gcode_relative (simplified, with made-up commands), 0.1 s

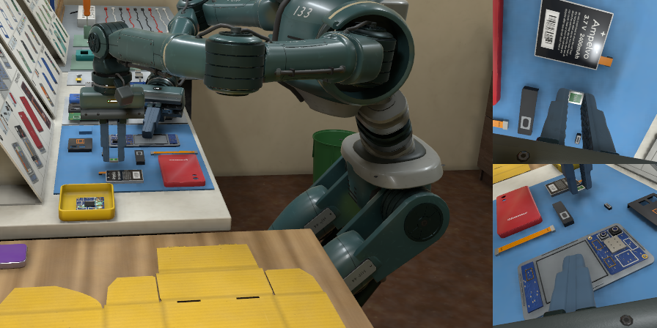R 409 -5 18, 26 86 -43, 96 -29 1, 0. L 481 147 24, -1 0 -100, 100 0 -1, 15. Base. Camera 507 1454 487, -19 -92 -34, -98 19 5

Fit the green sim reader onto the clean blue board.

T2 G91 G1 X-1.5 Y-13.8 Z3.9 A0.0 B0.0 C0.0 S12.6
